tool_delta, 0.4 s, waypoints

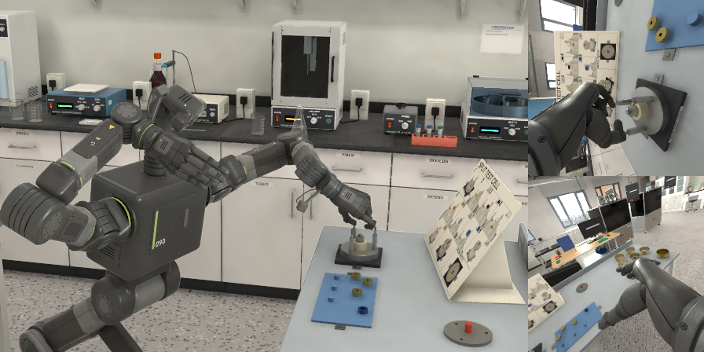R -101 446 1505, 79 58 21, 34 -13 -93, 96, tips 15 -12 123, 21 106 124, 4 106 125, -13 107 122, -28 104 102. L 284 727 1906, 38 80 46, -77 0 64, 15, tips 17 -26 106, 17 -68 108, 7 -44 66, -10 -41 58, -22 -41 53. Base. Camera 819, 0 29 96, 100 -1 0

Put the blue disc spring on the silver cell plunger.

R500500500 L516466439499499499502t500501500i500498500m500500508r500501505l501501506
